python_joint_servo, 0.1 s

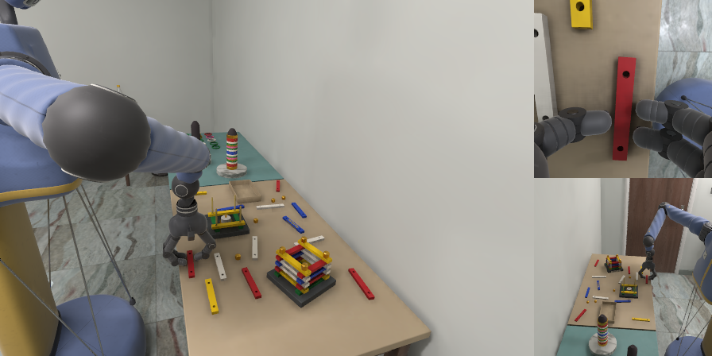R joints 98 68 -125 135 -68 -17 -21, 463 -384 17, 0 0 -100, -99 11 0, 23, tips 0 -23 159, 15 22 160, -15 22 160. Torso joints 681. Base. Camera 356 -1170 644, 38 84 -40, 92 -39 5
arm.servo_j([1.718, 1.191, -2.184, 2.350, -1.180, -0.294, -0.372])
arm.gripper.move(0.023)
arm.move_thumb(0.000, -0.023, 0.159)
arm.move_index(0.015, 0.022, 0.160)
arm.move_middle(-0.015, 0.022, 0.160)
torso.move(0.681)
base.move(0.000, 0.000, 0.000)

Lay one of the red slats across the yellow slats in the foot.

arm.servo_j([1.681, 1.189, -2.177, 2.337, -1.159, -0.318, -0.388])
arm.gripper.move(0.022)
arm.move_index(0.015, 0.022, 0.161)
